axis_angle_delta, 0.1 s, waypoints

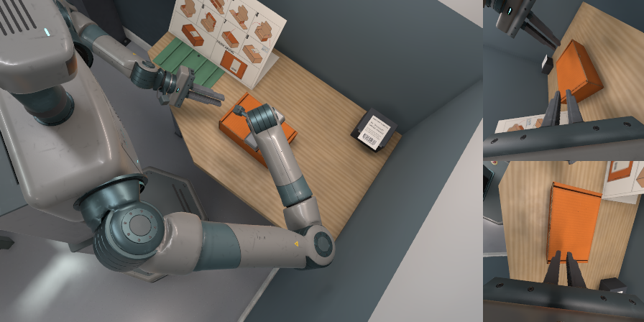R 521 -66 1009, 25 6 -97, 90 35 26, 15. L 442 133 998, 77 -47 -43, -58 -23 -78, 14. Base. Camera 180 -358 2099, 20 23 -95, 89 -45 8

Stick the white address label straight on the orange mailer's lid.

right position: 3.3 -4.3 2.2; rotation: 0.13 -0.96 -0.26 17.2; gripper: 1.8
left position: 1.4 2.0 0.7; rotation: -0.40 0.92 -0.01 15.2; gripper: 1.1
base: 0.0 0.0 0.0
